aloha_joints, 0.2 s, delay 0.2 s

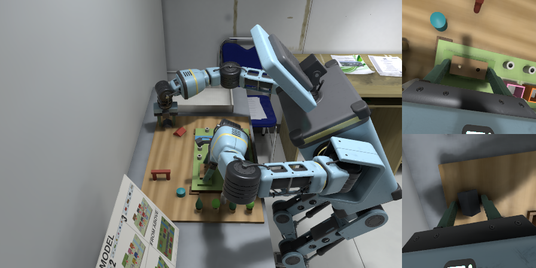R joints 127 23 -105 48 -89 86 -73, 692 -307 28, 3 -21 -98, -99 -12 -1, 56. L joints 133 23 -100 116 74 -82 95, 494 52 59, 38 0 -92, 0 -100 0, 89. Torso joints 332. Base. Camera 473 1008 952, 3 -80 -60, -100 -3 -1
[2.321, 0.403, -1.749, 2.018, 1.287, -1.426, 1.657, 0.81, 2.214, 0.409, -1.837, 0.836, -1.560, 1.505, -1.267, 0.51, 0.332, 0.000, 0.000, 0.000]

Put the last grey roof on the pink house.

[2.321, 0.403, -1.749, 2.017, 1.287, -1.426, 1.657, 0.81, 2.215, 0.410, -1.837, 0.837, -1.560, 1.505, -1.267, 0.33, 0.332, 0.000, 0.000, 0.000]
